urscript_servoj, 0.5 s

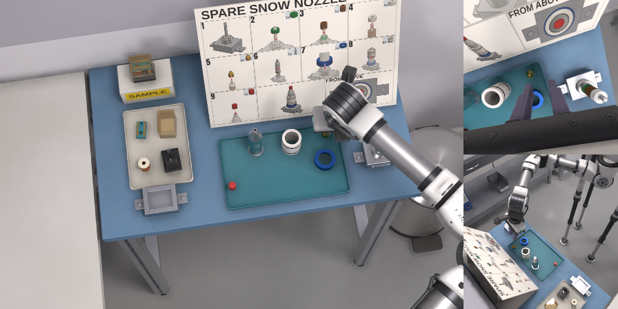R joints 69 100 -86 97 -90 87 44, 773 -199 949, 18 -10 -98, -26 -96 5, 27. Torso joints 598. Camera 218 137 2465, 35 -6 -94, -28 -96 -4
servoj([1.2023, 1.7424, -1.4977, 1.6924, -1.5697, 1.5107, 0.7594])
rq_move(193)
set_torso([0.598])

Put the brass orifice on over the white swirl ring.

servoj([1.0488, 1.6878, -1.5443, 1.4483, -1.4604, 1.6007, 0.5535])
